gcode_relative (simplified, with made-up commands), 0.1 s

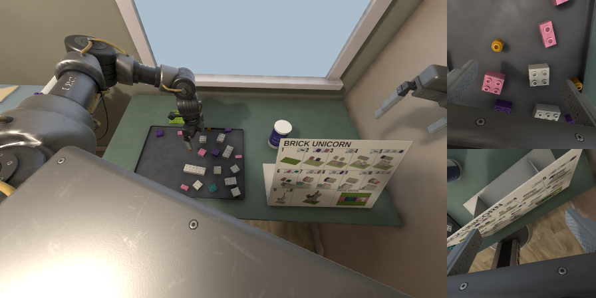R 543 -287 387, 0 0 -100, 0 -100 0, 110. L 477 320 69, 1 1 -100, 100 2 1, 108. Head 23 58. Camera 113 27 694, 48 20 -85, 39 -92 0

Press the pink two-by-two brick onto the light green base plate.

T2 G91 G1 X-7.6 Y-8.8 Z-4.0 A-0.2 B0.4 C-0.9 S108.4
